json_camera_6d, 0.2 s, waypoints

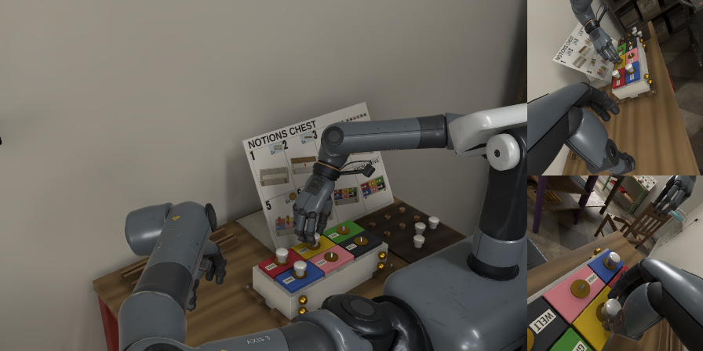R 118 137 1394, 1 86 50, -64 39 -66, 21, tips 16 28 123, 25 66 124, 6 65 125, -13 41 62. L -110 207 1096, 0 86 50, -43 45 -78, 66, tips 17 -6 124, 27 -88 125, 6 -88 125, -13 -40 67. Base. Camera 936, 0 -87 -50
{"right": {"position": [0.118, 0.137, 1.394], "rotation": [0.771, 0.316, -0.553, -0.637, 0.394, -0.663], "gripper": 0.021, "thumb": [0.016, 0.028, 0.123], "index": [0.025, 0.066, 0.124], "middle": [0.006, 0.065, 0.125], "ring": [-0.013, 0.041, 0.062]}, "left": {"position": [-0.110, 0.207, 1.096], "rotation": [0.900, 0.220, -0.375, -0.435, 0.454, -0.777], "gripper": 0.066, "thumb": [0.017, -0.006, 0.124], "index": [0.027, -0.088, 0.125], "middle": [0.006, -0.088, 0.125], "ring": [-0.013, -0.040, 0.067]}, "base": [0.000, 0.000, 0.000]}

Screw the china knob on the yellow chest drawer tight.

{"right": {"position": [0.118, 0.138, 1.394], "rotation": [0.448, 0.448, -0.774, -0.894, 0.230, -0.385], "gripper": 0.006, "thumb": [0.017, 0.035, 0.122], "index": [0.025, 0.065, 0.124], "middle": [0.006, 0.062, 0.123], "ring": [-0.013, 0.041, 0.059]}, "left": {"position": [-0.111, 0.207, 1.096], "rotation": [0.901, 0.220, -0.375, -0.435, 0.454, -0.778], "gripper": 0.066, "thumb": [0.017, -0.006, 0.124], "index": [0.028, -0.088, 0.125], "middle": [0.006, -0.088, 0.125], "ring": [-0.013, -0.040, 0.067]}, "base": [0.000, 0.000, 0.000]}
